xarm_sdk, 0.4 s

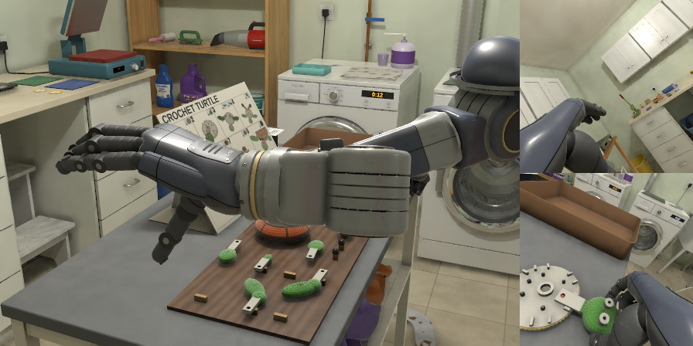R 408 -189 26, 27 8 -96, 29 -96 0, 34, tips 15 13 124, 15 80 125, 6 45 63, -10 42 56, -22 42 51. L 251 743 373, 71 29 -65, -60 -24 -76, 96, tips 15 12 123, 21 -106 124, 4 -106 125, -13 -107 122, -28 -104 102. Base. Camera -176 1064 597, 59 -73 -35, -78 -63 0
right.set_servo_cartesian([408.4, -189.1, 25.8, 179.7, -16.3, 16.8])
right.set_gripper_position(299)
right.move_thumb(15.1, 13.4, 124.4)
right.move_index(15.2, 79.7, 125.3)
right.move_middle(6.2, 44.8, 63.2)
right.move_ring(-10.0, 42.4, 56.1)
right.move_little(-22.0, 42.1, 51.1)
left.set_servo_cartesian([250.8, 743.2, 373.5, -130.3, 0.1, -68.0])
left.set_gripper_position(850)
left.move_thumb(15.1, 12.0, 123.1)
left.move_index(21.1, -105.7, 124.2)
left.move_middle(4.0, -106.2, 125.3)
left.move_ring(-12.5, -106.9, 121.5)
left.move_little(-28.1, -104.4, 102.2)
base.move(0.0, 0.0, 0.0)

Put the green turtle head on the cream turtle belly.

right.set_servo_cartesian([408.8, -188.1, 23.5, 179.7, -16.3, 16.8])
right.set_gripper_position(163)
right.move_thumb(16.1, 35.0, 121.3)
right.move_index(17.2, 58.8, 121.5)
right.move_middle(6.3, 44.3, 63.2)
right.move_ring(-10.5, 41.9, 56.6)
right.move_little(-21.6, 42.1, 51.2)
left.set_servo_cartesian([250.9, 743.5, 373.2, -130.3, 0.1, -68.0])
base.move(-0.3, 0.2, 0.0)
